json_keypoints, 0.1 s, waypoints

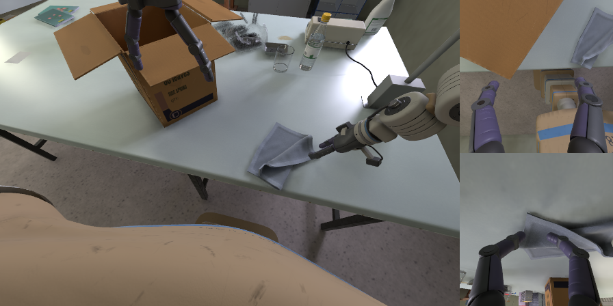R 424 -191 809, 21 27 -94, -78 63 1, 35, tips 0 -27 146, 0 25 147. L 360 197 1063, 0 0 -100, 0 -100 0, 126, tips 0 75 146, 0 -74 147. Head 14 60. Camera 96 16 1256, 48 12 -87, 24 -97 0
{"right": {"points": [399.1, -223.4, 922.1, 446.0, -208.2, 809.2, 402.7, -173.5, 809.5], "thumb": [0.0, -26.5, 146.2], "index": [0.0, 25.5, 147.0]}, "left": {"points": [359.9, 197.3, 1183.2, 359.7, 124.3, 1063.1, 359.6, 270.4, 1063.2], "thumb": [0.0, 74.6, 146.0], "index": [0.0, -74.1, 146.5]}, "head": [0.244, 1.045]}

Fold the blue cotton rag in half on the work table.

{"right": {"points": [401.2, -217.8, 908.2, 447.9, -202.6, 795.2, 404.3, -168.2, 795.4], "thumb": [0.0, -26.8, 146.1], "index": [0.0, 25.6, 147.0]}, "left": {"points": [359.7, 197.8, 1183.1, 359.6, 124.8, 1063.1, 359.6, 270.9, 1063.1]}}
